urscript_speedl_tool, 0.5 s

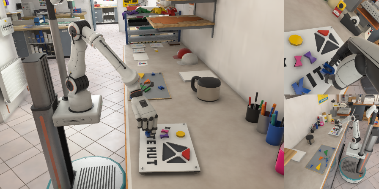R 13 688 996, 1 100 2, 47 1 -88, 16, tips 22 40 176, 22 90 178, 10 63 89, -14 60 80, -31 60 73. Base. Camera 764, -2 43 90, 100 4 0

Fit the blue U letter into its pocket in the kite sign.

speedl(in_tool([-0.091, 0.202, 0.027, 0.00, -0.01, 0.84]), a=5)
rq_move(254)
set_thumb([0.000, 0.002, 0.000])
set_index([0.000, 0.000, 0.000])
set_middle([0.000, 0.000, 0.000])
set_ring([-0.001, 0.002, -0.002])
set_little([0.000, 0.000, 0.000])
set_base([0.000, 0.000, 0.000])
